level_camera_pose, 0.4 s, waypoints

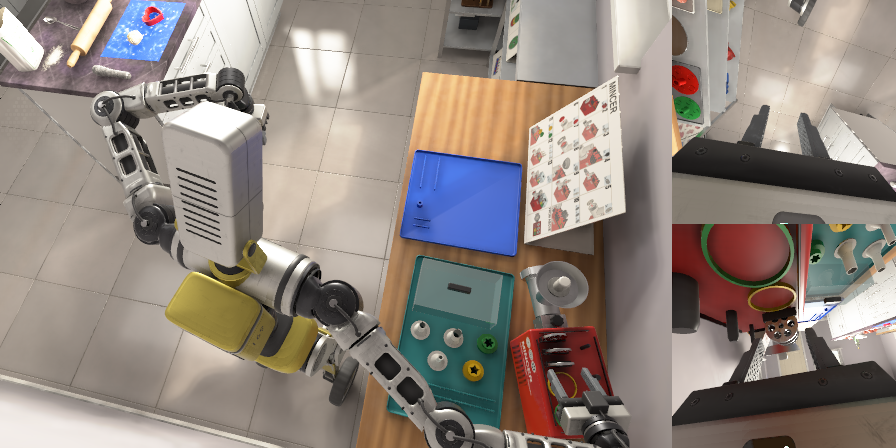R 400 991 90, -2 61 79, -100 1 -4, 58. L -308 950 705, 0 100 0, -98 0 17, 40. Base. Camera 2076, -8 90 42, 100 9 0
R600748272498561579400501496058 L423738426500600500402500517040 B500500500

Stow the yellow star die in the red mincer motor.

R588740273491576565402504481054
